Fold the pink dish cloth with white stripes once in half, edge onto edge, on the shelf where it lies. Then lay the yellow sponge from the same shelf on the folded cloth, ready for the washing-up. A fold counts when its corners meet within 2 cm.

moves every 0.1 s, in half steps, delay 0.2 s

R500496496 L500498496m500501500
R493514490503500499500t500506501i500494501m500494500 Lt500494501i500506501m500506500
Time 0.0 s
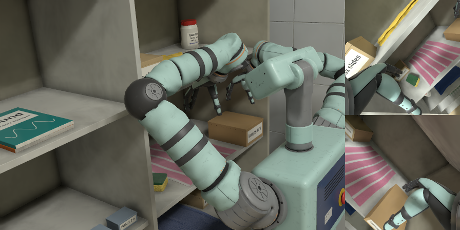C520 R552625615500600500422500563081t513490603i518589604m503590605e640603596 L513601531500600500578500437081t513510603i518411604m503411605e478568464

R485542480508502497500t500511501i500489501m500488500e498474486 Lt500489501i500511501m500512500
R477564472513502495500t500511501i500488501m500488500e489452475 Lt500489501i500512501m500512500
R470576469515502496500t500512500i500489500m500488500e473430468 Lt500488500i500511500m500512500
R467580466514500498500t500511500i500489500m500488500e457432474 Lt500489500i500511500m500512500
R471578467510500498500t500512500i500489500m500488500e446448485 Lt500488500i500511500m500512500
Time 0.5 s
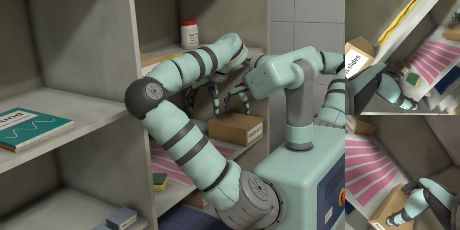C520 R546641610504599510423497564058t513504605i518574606m503575605e637591590 L513601531500600500578500437058t513496605i518426606m503426605e478568464

R475574473501500503500t500502500i500500499m500499500e450472500 Lt500496500i500502500m500501500
R478568479493498510500t501512499i500494499m500497499 Lt501484498i500509499m500505499
R486556483488498512500t500501500i500497500m500497500 L503496499t500497500i500504500m500503500
R490546487487498514500t500504500i500495500m500495500 Li500502500m500501500
R493530490491498511500t500510498i500492499m500495499 Lt500488497i500510498m500506499
